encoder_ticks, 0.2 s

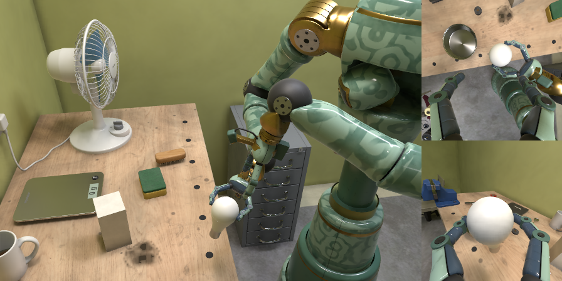R joints -18 37 -23 119 110 29 -7, 359 -175 191, 99 9 -6, 10 -97 22, 49, tips 0 -32 97, 0 28 97. L joints 71 2 -72 96 -121 92 -63, 357 -133 285, 20 -27 -94, -85 -52 -3, 66, tips 0 39 96, 0 -38 97. Torso joints 523. Camera 788 104 717, -66 -48 -57, -59 81 0
1843,2463,1786,3403,3296,2379,1965,49,0,-32,97,0,28,97,2850,2076,1229,3146,671,3092,1326,66,0,39,96,0,-38,97,523

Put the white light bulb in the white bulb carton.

1881,2469,1766,3392,3326,2359,1938,34,0,-18,95,0,9,93,2858,2039,1203,3091,671,3102,1309,66,0,39,96,0,-38,97,523
